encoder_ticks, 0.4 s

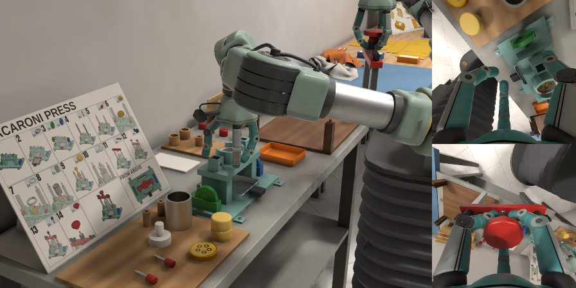R joints 133 62 -81 123 -107 152 114, 275 -297 337, 0 0 -100, 24 97 0, 20, tips 0 -19 146, 16 8 145, -16 8 145. L joints 108 33 -101 101 138 -105 -89, 491 151 148, 0 0 -100, 99 -13 0, 60, tips 0 77 146, 16 -10 146, -16 -9 146. Torso joints 276. Base. Camera 102 1189 620, 36 -86 -37, -92 -39 0
3562,2751,1128,3450,826,3781,3345,20,0,-19,146,16,8,145,-16,8,145,3280,2429,900,3199,3614,857,1041,60,0,77,146,16,-10,146,-16,-9,146,276,0,0,2048

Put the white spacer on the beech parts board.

3566,2748,1127,3447,826,3785,3343,35,1,17,121,-24,-19,103,23,-18,105,3278,2295,911,3090,3634,859,1064,61,0,77,146,16,-10,146,-16,-9,146,276,0,0,2048
